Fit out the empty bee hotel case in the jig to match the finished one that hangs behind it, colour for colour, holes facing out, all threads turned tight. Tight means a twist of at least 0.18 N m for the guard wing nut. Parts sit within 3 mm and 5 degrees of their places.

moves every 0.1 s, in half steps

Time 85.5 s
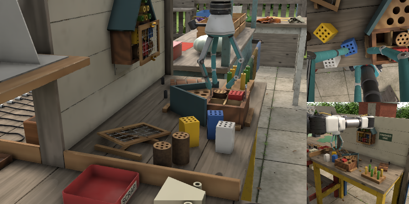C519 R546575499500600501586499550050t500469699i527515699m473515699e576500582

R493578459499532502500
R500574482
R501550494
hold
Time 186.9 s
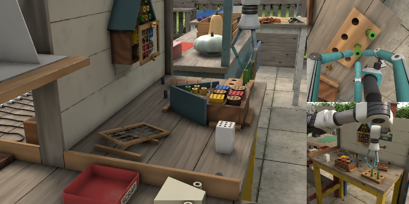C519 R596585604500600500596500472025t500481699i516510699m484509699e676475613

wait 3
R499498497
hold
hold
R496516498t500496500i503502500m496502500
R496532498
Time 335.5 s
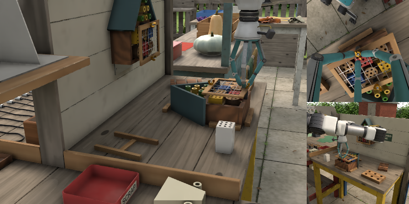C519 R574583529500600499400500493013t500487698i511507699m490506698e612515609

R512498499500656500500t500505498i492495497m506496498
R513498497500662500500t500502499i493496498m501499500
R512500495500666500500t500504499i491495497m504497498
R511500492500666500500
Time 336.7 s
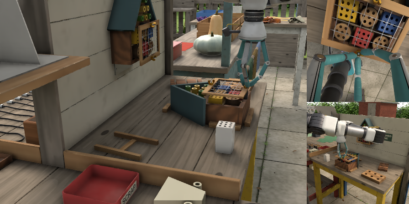C519 R577583527500600500563500577009t500491698i517505700m495503697e611518608

R496500494500584500500t500498501i492500499m496502502
R497500496500574500500t500501500i488499497m501500500
R497500496500562500500i485498496m504498498
R496500498500542500500t500500499i486500497m502499499
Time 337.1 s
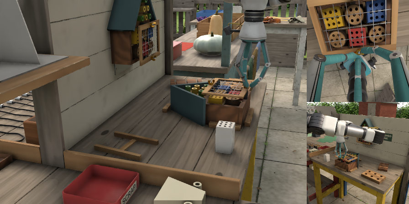C519 R577583526500600500587500549012t500491698i520503700m493504698e610519607

Rt500498501i487501498m499501501
Rt500497501i487502498m497502501
Rt500499500i485501497m499500500
Rt500498501i486502498m499500500
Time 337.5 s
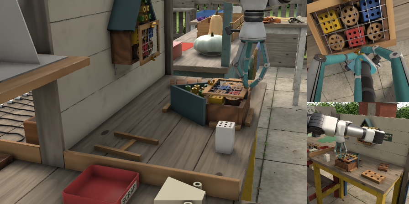C519 R577583525500600500593500537012t500492698i521502700m493504698e610519607

hold
hold
R496500507500526500500t500497501i487502498m499501501
R494500508500552500500i488503498m498501501
R493502510502572501500t500496501
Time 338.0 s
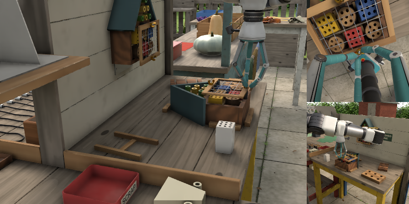C519 R576583525500600499597500523014t500492698i521502700m491505699e610519607

R492502507502574501500
R494502508502556501500m499501500
hold
hold
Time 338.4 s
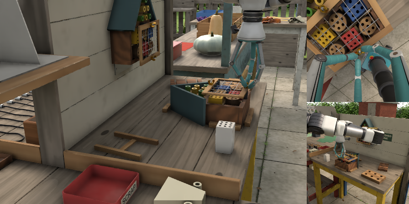C519 R576583525500600500600500496015t500493698i523501700m490506699e610520607

Ri487504499
hold
hold
R502498501500500500500
hold
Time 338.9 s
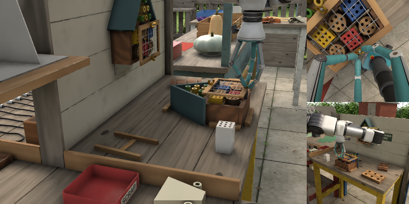C519 R576583525500600500600500495015t500493698i524501701m490506699e610520607

hold
hold
R503498499
hold
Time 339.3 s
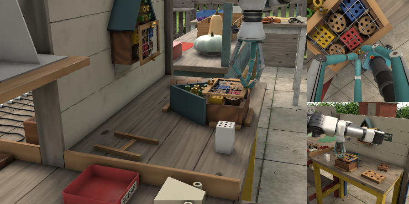C519 R576583525500600499600500495016t500493698i524501701m490506699e610520607

hold
hold
hold
hold
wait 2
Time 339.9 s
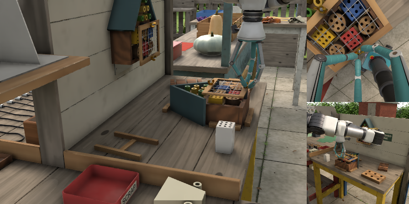C519 R576583525500600500600500496016t500493698i524501701m490506699e609521606

Ri489500498
Rt500492502i492502499m496502501
Rt500485502i498506499m490505501
Rt500480502i503509499m486508501
R501498498t500480502i503510499
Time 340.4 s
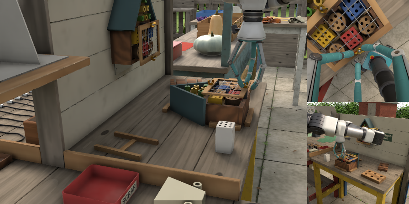C519 R576583525499600500600501495038t500477700i527502699m478512700e609521606

Rt500485501i502512500
Rt500497500i500511500
Ri497508500
R502494496t500502500i497503500
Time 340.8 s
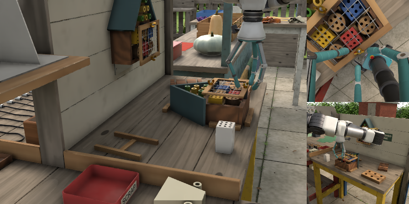C519 R576583525500600499600500495047t500470700i526516699m475514700e609521606

R501476503502502501500i498499500
R500450509
R504414506
R511382501500502500500
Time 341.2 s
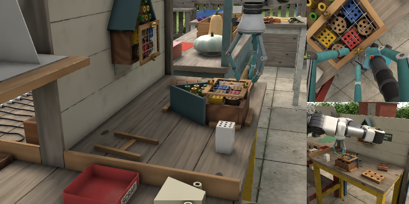C519 R576575526499600500600501494045t500471700i525514699m475514700e609519607

R522366491e479456498
R531366486e474436494
R534388485e479434497
R530414488e487446498
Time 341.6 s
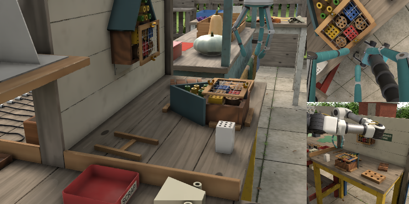C519 R580555524499600500600501494045t500471700i525514699m475514700e604511605

R522446491501500498500e494470499
Re503482504
hold
hold
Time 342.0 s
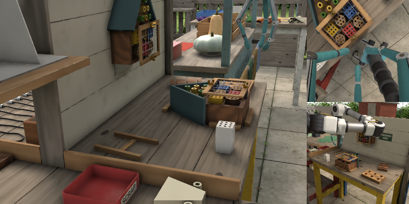C519 R581550524499600500600501494045t500471700i525514699m475514700e602507604

hold
hold
hold
hold
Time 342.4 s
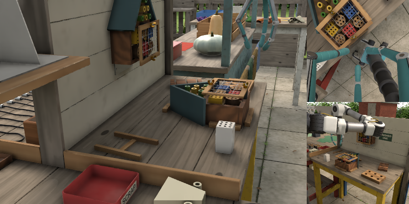C519 R582550524500600500600500494045t500471700i525514699m475514700e602506604

hold
hold
hold
hold
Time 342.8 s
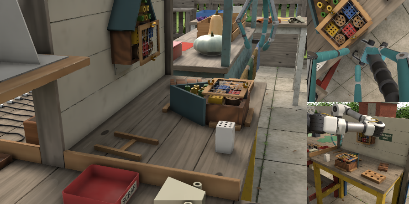C519 R582550524500600500600500494045t500471700i525514699m475514700e602506604

done
